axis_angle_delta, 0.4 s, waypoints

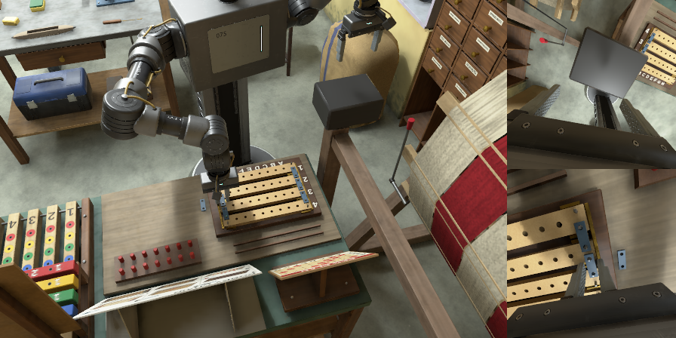R 502 -235 60, 0 0 -100, -20 -98 0, 22. L 409 264 395, 0 0 -100, -2 -100 0, 110. Base. Camera 1230 -436 1129, -58 25 -78, 42 91 -2

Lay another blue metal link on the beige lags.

right position: -0.2 -0.4 1.9; rotation: 0.02 -0.03 -1.00 0.3
left position: 0.0 0.0 0.0
base: 0.0 0.0 0.0
